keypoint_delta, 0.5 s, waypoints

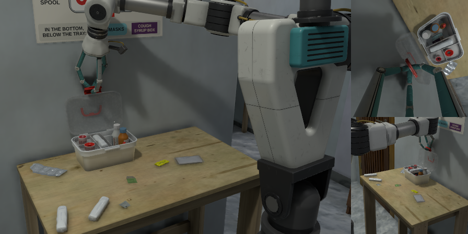R -269 335 1165, -20 92 34, -51 20 -84, 2, tips 0 -5 199, 10 6 200, -4 3 199. Base. Camera 558, 1 35 94, 100 -3 0

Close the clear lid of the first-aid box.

R510502482494493513493494513t500509497i484491494m512492495 B500500500
